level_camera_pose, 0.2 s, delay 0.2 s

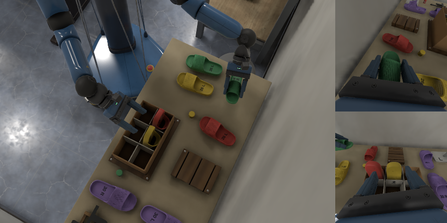R -107 1173 356, 76 51 -40, -34 -20 -92, 76. L 271 1268 504, -16 61 -77, -97 7 25, 56. Base. Camera 1367, 0 95 32, 100 0 0
R473793339576551460466480408076 L568817376484561423403507525056 B500500500

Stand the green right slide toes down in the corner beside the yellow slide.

R468788346585539464480460410076 L557808375494541409400501507054
